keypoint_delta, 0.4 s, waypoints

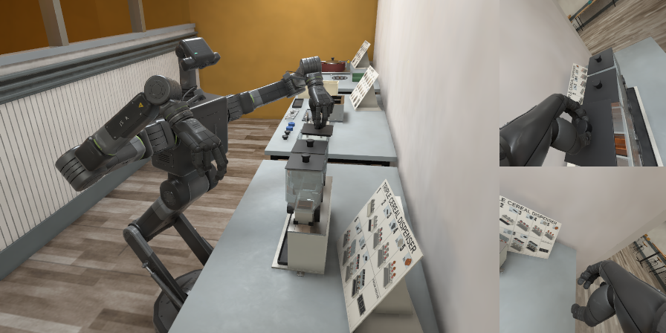R -113 378 834, 2 100 -3, 81 -4 -59, 36, tips 15 21 124, 24 73 125, 6 73 125, -10 40 66, -21 39 60. L 232 428 1350, 1 100 -4, -26 4 97, 15, tips 14 -32 124, 24 -62 125, 6 -63 125, -10 -42 56, -22 -42 51. Base. Camera 831, -2 40 92, 100 4 0

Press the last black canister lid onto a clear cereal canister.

R500500501503499497496499502t500500500i500500500m500501500r500501499l500500500 L483511516503501476495500504t501488497i499507498m500506497r500501501l500500500 B500500500
